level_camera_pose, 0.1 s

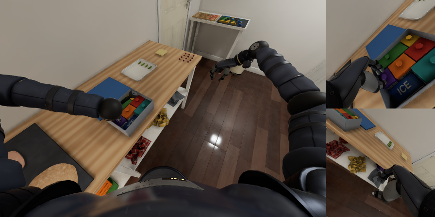R 332 447 542, -1 100 -1, -85 0 53, 26, tips 15 26 124, 23 67 126, 7 68 125, -10 41 66, -22 39 59. L -234 482 277, 1 100 0, 75 0 -66, 24, tips 15 -30 124, 24 -69 125, 6 -68 125, -10 -42 56, -22 -41 51. Base. Camera 571, 0 82 57, 100 0 0
R583612385499600499415500553026t500500500i500500500m500500500r500500500l500500500 L441620319501600500575500434024t500500500i500500500m500500500r500500500l500500500 B500500500

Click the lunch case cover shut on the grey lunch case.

Rt500499501l500500499 L441617319501600500575500434025t500503500i500502500m500501500r500502506l501502505
